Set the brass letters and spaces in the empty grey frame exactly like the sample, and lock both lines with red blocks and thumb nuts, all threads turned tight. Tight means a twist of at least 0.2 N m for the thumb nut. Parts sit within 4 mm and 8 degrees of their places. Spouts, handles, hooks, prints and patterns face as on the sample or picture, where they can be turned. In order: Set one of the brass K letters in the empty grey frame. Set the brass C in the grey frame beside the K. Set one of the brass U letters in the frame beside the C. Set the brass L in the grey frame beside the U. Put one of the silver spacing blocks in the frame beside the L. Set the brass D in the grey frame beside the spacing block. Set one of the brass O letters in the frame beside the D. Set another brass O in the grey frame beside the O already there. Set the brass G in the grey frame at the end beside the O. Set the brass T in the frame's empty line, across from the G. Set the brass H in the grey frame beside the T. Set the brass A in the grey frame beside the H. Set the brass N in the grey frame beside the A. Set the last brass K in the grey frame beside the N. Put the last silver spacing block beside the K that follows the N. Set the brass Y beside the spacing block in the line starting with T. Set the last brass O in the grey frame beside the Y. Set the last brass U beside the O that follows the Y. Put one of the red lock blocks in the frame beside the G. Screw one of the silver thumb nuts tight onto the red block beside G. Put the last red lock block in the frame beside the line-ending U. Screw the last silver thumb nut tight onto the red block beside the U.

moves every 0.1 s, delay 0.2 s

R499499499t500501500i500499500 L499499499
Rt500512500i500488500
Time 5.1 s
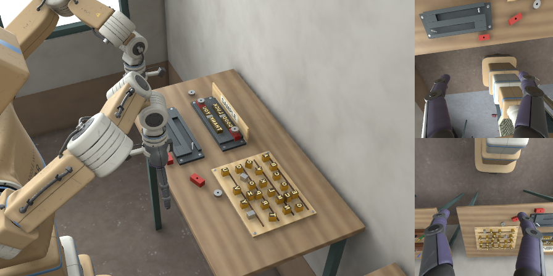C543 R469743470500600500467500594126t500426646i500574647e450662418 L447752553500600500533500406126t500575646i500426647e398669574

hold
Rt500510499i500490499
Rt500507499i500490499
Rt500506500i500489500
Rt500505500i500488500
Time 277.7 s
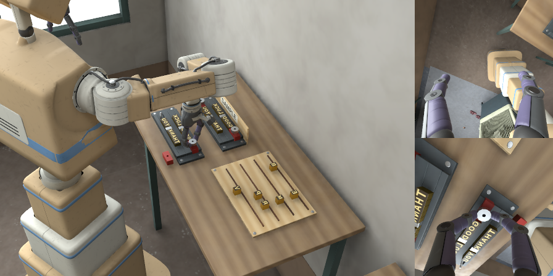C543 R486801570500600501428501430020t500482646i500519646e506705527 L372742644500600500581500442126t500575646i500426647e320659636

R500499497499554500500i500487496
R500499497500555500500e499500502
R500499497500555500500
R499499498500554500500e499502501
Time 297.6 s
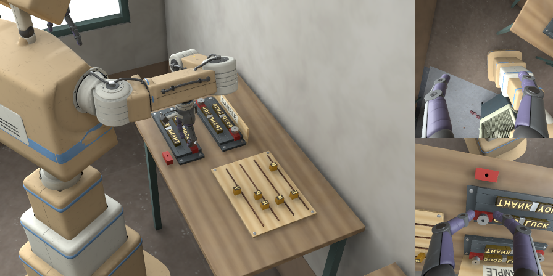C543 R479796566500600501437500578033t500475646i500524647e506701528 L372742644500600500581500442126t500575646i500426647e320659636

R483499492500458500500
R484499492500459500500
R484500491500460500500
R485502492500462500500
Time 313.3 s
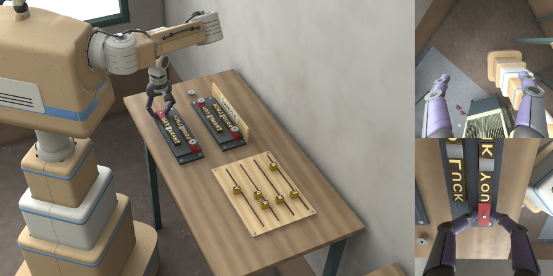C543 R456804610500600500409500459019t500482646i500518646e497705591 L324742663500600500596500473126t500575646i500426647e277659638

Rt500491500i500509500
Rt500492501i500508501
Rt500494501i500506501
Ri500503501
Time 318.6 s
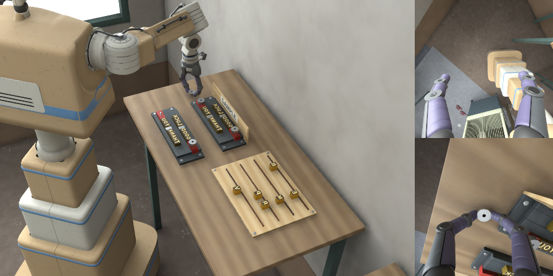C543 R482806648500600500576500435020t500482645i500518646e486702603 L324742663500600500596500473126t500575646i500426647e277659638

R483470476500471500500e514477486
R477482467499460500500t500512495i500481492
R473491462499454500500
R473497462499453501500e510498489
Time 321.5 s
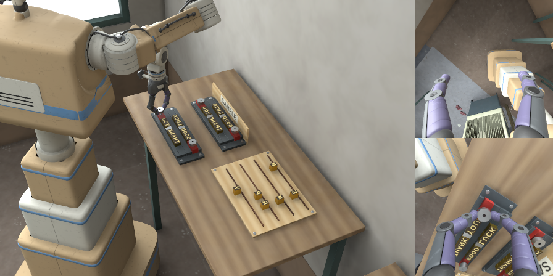C543 R456799610500600501560499580020t500482645i500518646e495695595 L324742663500600500596500473126t500575646i500426647e277658639

hold
R500496499
R500493499i500480492
hold
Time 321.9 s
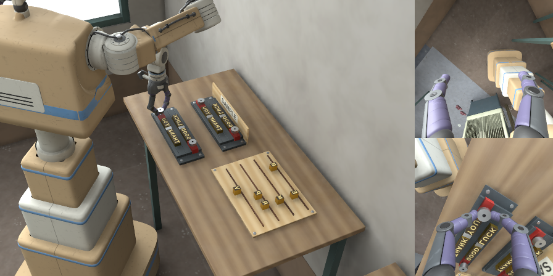C543 R456799610500600500560499580020t500482645i500518646e495695595 L324742663500600500596500473126t500575646i500426647e277658639

R499497499t500512496i500482493
Rt500511496i500483493
hold
Rt500510496i500484494
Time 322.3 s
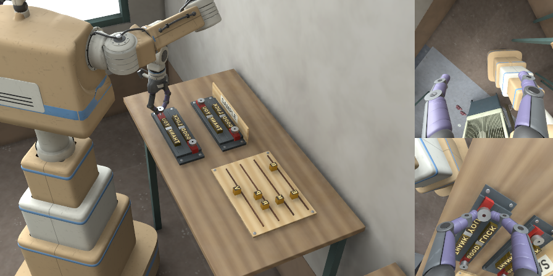C543 R456798610500600501560499580020t500482646i500518646e495694595 L324742663500600500596500473126t500575646i500426647e277658639

Ri500485494
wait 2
R500499499
R501500499
R501502499
R500503499
R499502499
hold
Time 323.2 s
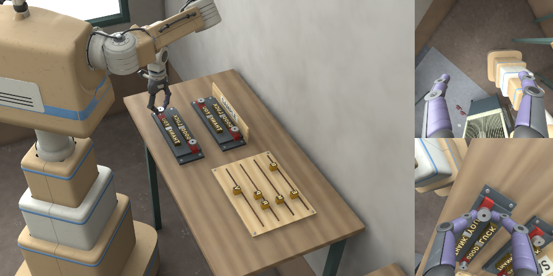C543 R456799610500600501560499580020t500482646i500518646e495695595 L324742663500600500596500473126t500575646i500426647e277658639

hold
hold
R500500499
R500502499
hold
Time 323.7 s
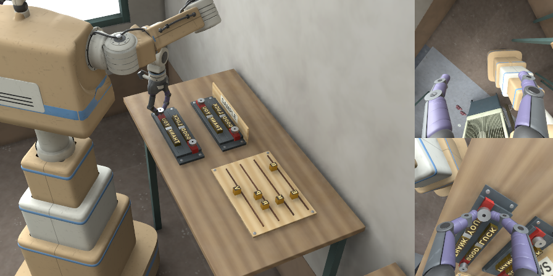C543 R456799610500600501560499580020t500482646i500518646e495695595 L324742663500600500596500473126t500575646i500426647e277658639

hold
hold
hold
R499498500500511501500
R499498499500525501500
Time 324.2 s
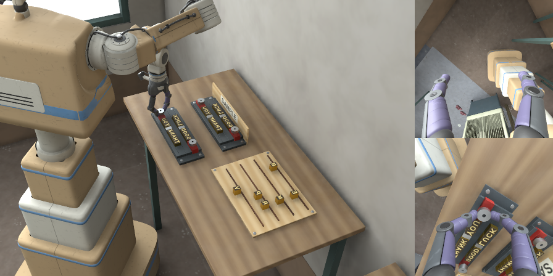C543 R456800610500600501560499580020t500482646i500518646e495696595 L324742663500600500596500473126t500575646i500426647e277658639

R499499499500540500500
R498499499500550500500e502511497
R498498499500555500500
R498498499500556500500t500511496i500483493
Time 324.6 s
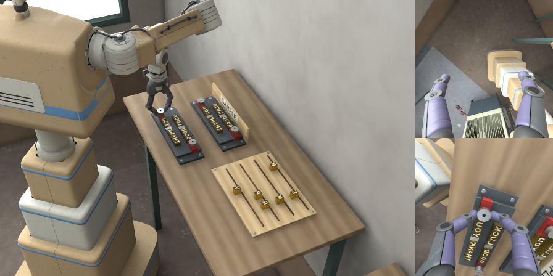C543 R456800610500600500588500548020t500482646i500518646e496698593 L324742663500600500596500473126t500575646i500426647e277659639

R498498499500557500500t500512496i500481493
R498498499500556500500
R498498500500557500500
R498499500500555500500t500510496i500482493e499502501
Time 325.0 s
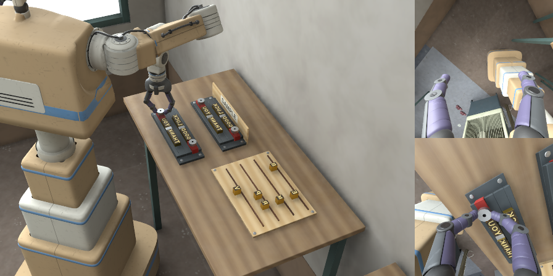C543 R455800610500600500594500467020t500483646i500519646e497701592 L324742663500600500596500473126t500575646i500426647e277659638

R498499500501556500500i500483494
R498498500501556500500t500508497i500485495
R498498500500557501500
R498499500500557501500i500486495
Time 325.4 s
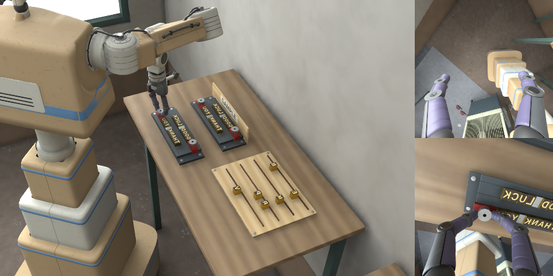C543 R455800610500600501540501409020t500483646i500519646e497703592 L324742663500600500596500473126t500575646i500426647e277659639

R498499500500557501500t500507497e499500501
R498498500500557500500
R498498501500557500500t500508497
R498498501500556500500t500510496i500485494e499503501
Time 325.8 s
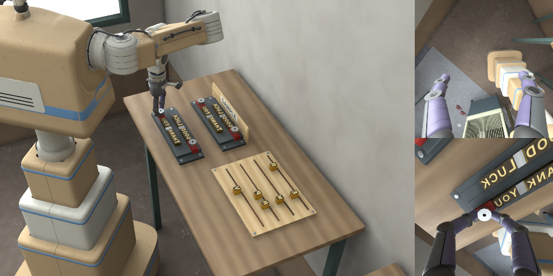C543 R455800610500600501459501409020t500482646i500519646e497704591 L324742663500600500596500473126t500575646i500426647e277659638

R499498501500557501500t500511496i500485494
R499498501500556501500
R499498500500556500500i500484494e500502500
R499498500500556500500t500512496
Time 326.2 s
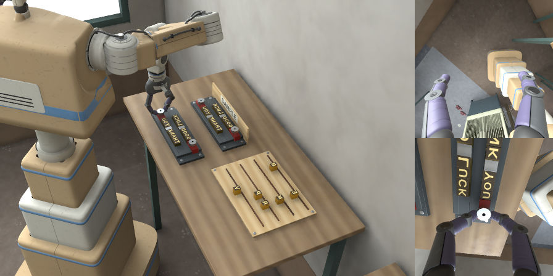C543 R456800610500600500405500469020t500481646i500518646e498706590 L324742663500600500596500473126t500575646i500426647e277659638

R499498500500556500500
R500498500501556500500
R500498500501556501500t500511496i500487495e500502498
R499498499500557501500
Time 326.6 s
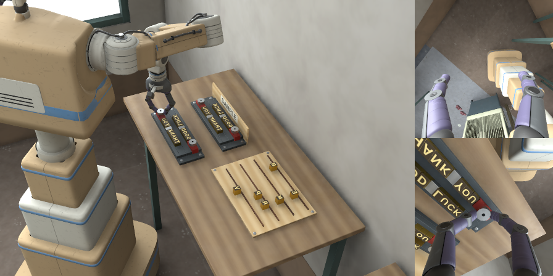C543 R456800610500600500413500549020t500481646i500517646e498707590 L324742663500600500596500473126t500575646i500426647e277659638

R499498499500556501500t500510496i500489496e499501500
R499499499500556500500
R499498499500557500500e500501500
R498498499501552500500t500511496e501507497
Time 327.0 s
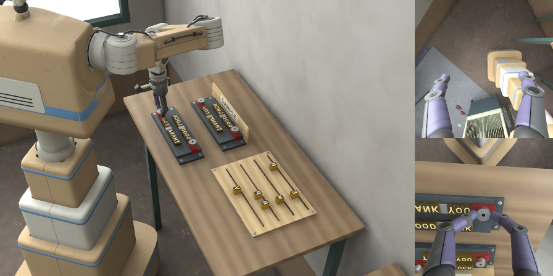C543 R456800610500600500478500598020t500481646i500517646e499708589 L324742663500600500596500473126t500575646i500426647e277659638

R498498499501533500500t500512496i500487495
hold
hold
hold
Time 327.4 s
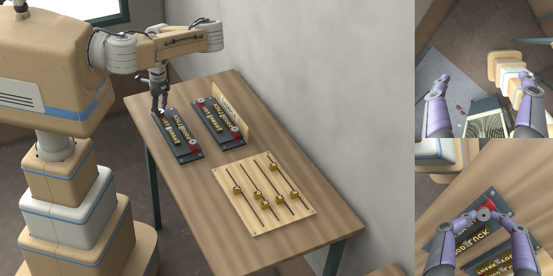C543 R456800610500600501537499593020t500481646i500518646e499710588 L324742663500600500596500473126t500575646i500426647e277659639

R499498500500498500500t500505498i500493498
R499498500500495500500t500499500i500499500
R499498500500487500500t500498500i500502500e499492504
R499499500500478500500t500496500i500504500
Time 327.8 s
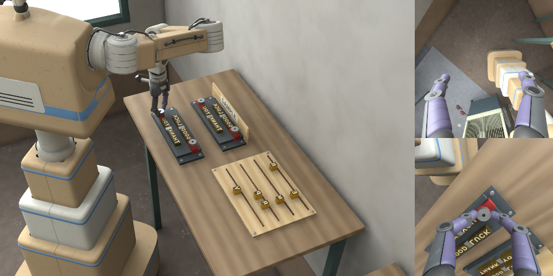C543 R456800610500600501535499594022t500480646i500518646e499710588 L324742663500600500596500473126t500575646i500426647e277659639

R499499500500464500500i500505500
R500499500500453500500t500498500
R500499500500447500500i500502500e500495502
R499499499500446500500
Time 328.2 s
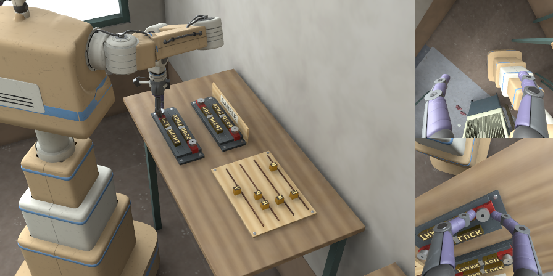C543 R456800610500600500487499599030t500476646i500523646e499707589 L324742663500600500596500473126t500575646i500426647e277659638

R499498499501447499500t500499500i500501500
R499499499501447500500
R499499500500447500500e498493504
R499499500500446499500
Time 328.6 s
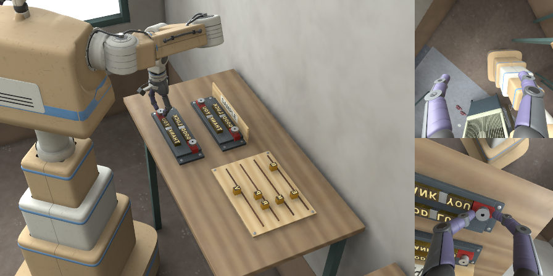C543 R456800611500600501420499561032t500475646i500524647e498706590 L324742663500600500596500473126t500575646i500426647e277659638

R499498500500446499500
R499499498500447500500
R499499498500446500500
R499499499500447500500
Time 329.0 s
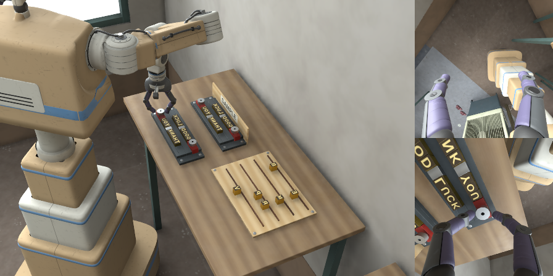C543 R455800611500600501401500486032t500475646i500524647e497704591 L324742663500600500596500473126t500575646i500426647e277659639

R499498499500447499500
R499498499501446499500
R499499498501446500500
R499499498500446500500
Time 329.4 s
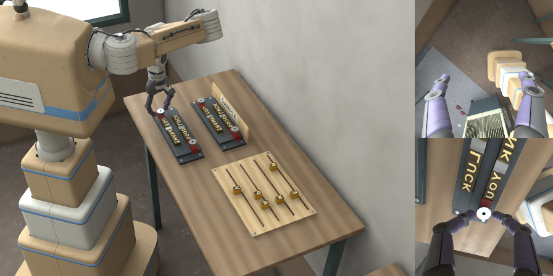C543 R455800611500600501440501420032t500475646i500524647e497703592 L324742663500600500596500473126t500575646i500426647e277659639

R500499498500448500500
R500499498500447500500e498494503
R500499498500446499500
R500498498501447499500
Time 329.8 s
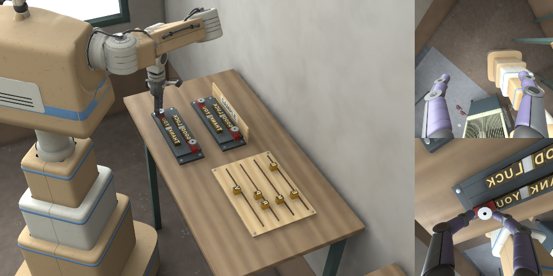C543 R455800610500600500515500401032t500475646i500524647e497702592 L324742663500600500596500473126t500575646i500426647e277659638

R500498498501447500500
R501499498500446500500
R501499498500446500500e498494502
R500499499500447500500
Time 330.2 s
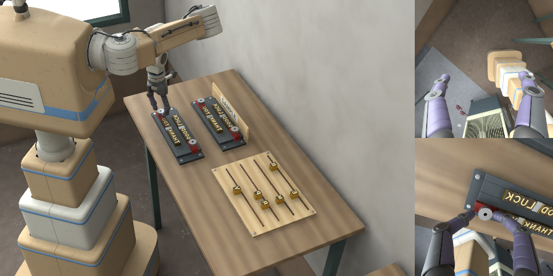C543 R455800610500600501581500441032t500475646i500524647e496700593 L324742663500600500596500473126t500575646i500426647e277659638

R500499499500448500500
R501499499500446500500
R501498499501446500500
R501498499501449500500e499493503
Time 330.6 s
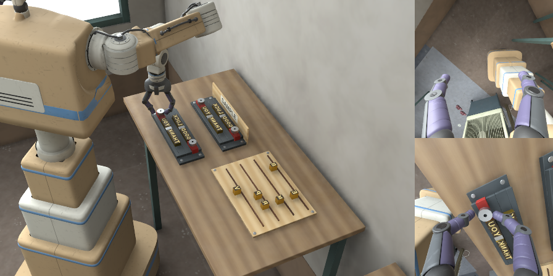C543 R455800610500600500599500515032t500475646i500524647e496698593 L324742663500600500596500473126t500575646i500426647e277659639

R500499499500457500500
R500499500500468499500
R500498500500473500500
R499499499500475500500e486480513
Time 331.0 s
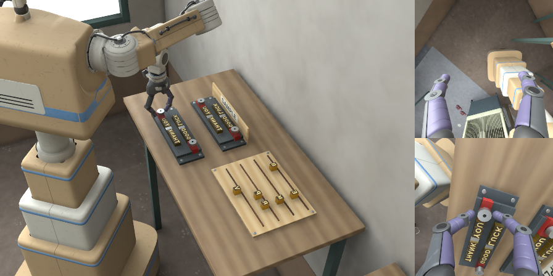C543 R456800610500600501571500570032t500475646i500524647e495696594 L324742663500600500596500473126t500575646i500426647e277659638

R500499499500484500500e482474516
R501498500
hold
hold
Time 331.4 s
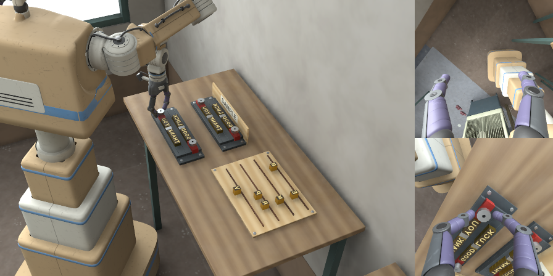C543 R456800610500600501552500585032t500475646i500524647e490689598 L323742663500600500596500473126t500575646i500426647e277659638

R501499499t500505500i500495500
R502499499e497495502
Rt500505500i500495500
R501498499500502500500t500503499i500496499
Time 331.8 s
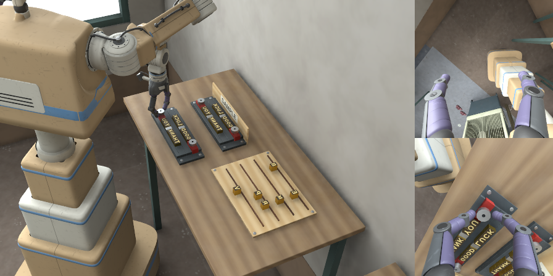C543 R456800610500600500552500585026t500479646i500521647e490688598 L324742663500600500596500473126t500575646i500426647e277659638

R500499499500511500500t500510496i500487495e504507497
R500499499500523500500t500516494i500479491e510517492
R499499499500538500500t500516494i500479491e516526486
R499498498500548500500t500517493i500477490e513529486
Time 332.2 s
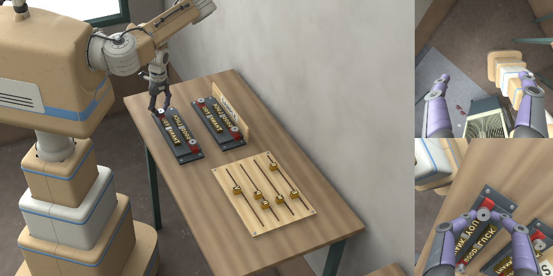C543 R456800610500600500566500575020t500481646i500517646e492691597 L324742663500600500596500473126t500575646i500426647e277659638

R499498499500553500500t500516493i500478490
R499499499500553500500
R499498499500553500500t500515494i500479491
R498498500500554500500
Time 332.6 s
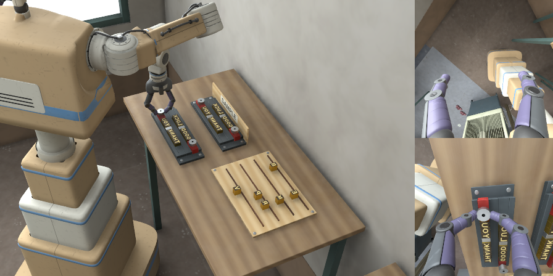C543 R456800610500600500599500512020t500481645i500517645e497699593 L324742663500600500596500473126t500575646i500426647e277659638

R498499500500552500500
R499498500500553500500e500502500
R499498500500553500500
R498498500500552500500
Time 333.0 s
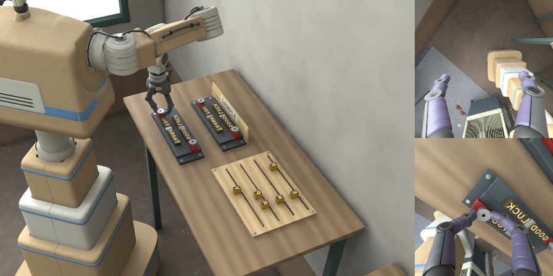C543 R456800610499600500578501437020t500481645i500518646e497701592 L324742663500600500596500473126t500575646i500426647e277659638

R499498501500553500500
R499498501500553500500e500502500
R499498501500553500500
R499499501500554500500
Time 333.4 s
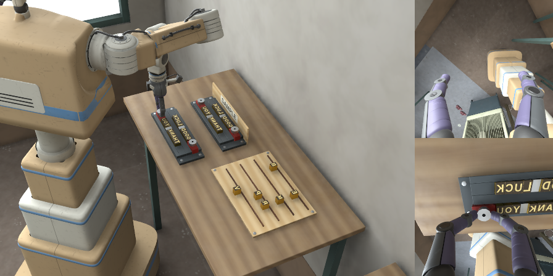C543 R456800610500600500512500401020t500482645i500518646e497703591 L324742663500600500596500473126t500575646i500426647e277659638

R500498501500553500500t500513495i500480492
R500498501500554500500e498498502
R500498501500554500500i500479491
R500498501500553500500t500512495i500480492
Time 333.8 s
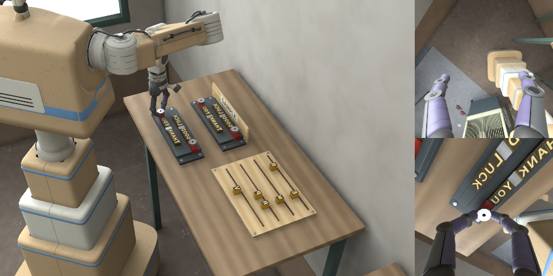C543 R456800610500600500438500422020t500482645i500518646e498704591 L324742663500600500596500473126t500575646i500426647e277659639

R500499501501553500500
R501498501501552500500e500502499
R501498501500553500500
R501498500500554500500
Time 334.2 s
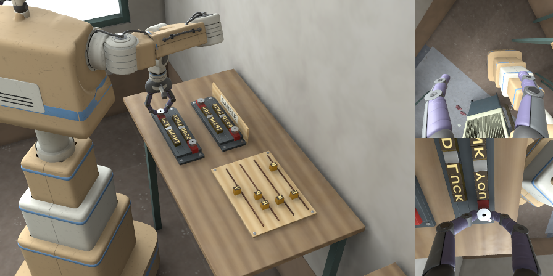C543 R456800610500600501401500488020t500482645i500518646e498705590 L324742663500600500596500473126t500575646i500426647e277659639

R501498500500553500500
R501499500500553500500e501502499
R501498500500554500500
R501498499500553500500
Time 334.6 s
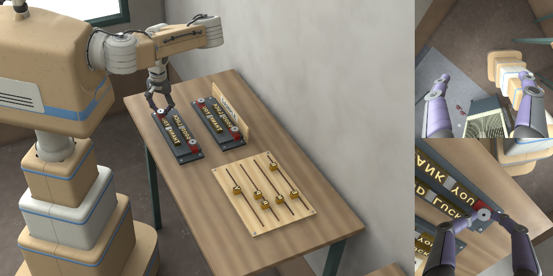C543 R456800610500600500422500562020t500481645i500518646e498707589 L324742663500600500596500473126t500575646i500426647e277659639

R501499499500553500500
R501499499500553500500e500502499
R501498499500553500500
R500498499500550500500
